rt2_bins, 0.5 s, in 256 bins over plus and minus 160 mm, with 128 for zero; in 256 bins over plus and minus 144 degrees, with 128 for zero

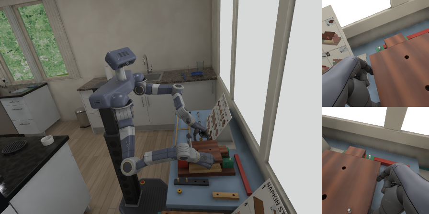R 533 -288 120, 0 50 -87, 100 -4 -2, 42, tips 4 9 124, 12 90 124, 6 43 73, -10 40 65, -22 39 59. L 528 -95 122, 2 -30 -95, -99 -12 2, 42, tips 4 -9 124, 12 -89 125, 6 -43 73, -10 -40 64, -21 -40 58. Base. Camera 474 -1097 887, -17 89 -43, 98 12 -13

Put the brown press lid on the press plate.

0 129 130 120 127 128 129 142 128 128 128 128 128 128 128 128 128 128 128 128 128 128 128 128 131 120 128 128 128 144 128 128 128 128 128 128 128 128 128 128 128 128 128 128 128 128 128 128
